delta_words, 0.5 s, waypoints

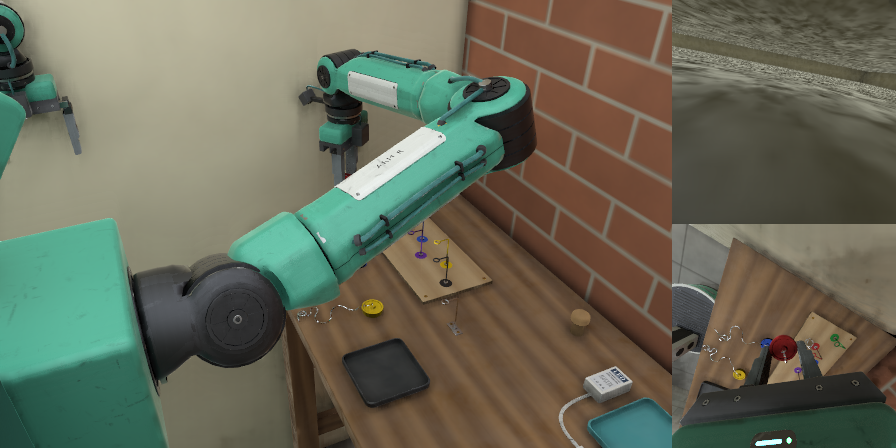R 3 550 999, 1 100 -1, 49 1 87, 38. L -506 416 860, 0 100 0, 93 0 38, 110. Camera 709, -2 55 83, 100 3 0

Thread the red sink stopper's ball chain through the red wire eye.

R down 108 ccw 6 close 6 L right 0 tipaway 0
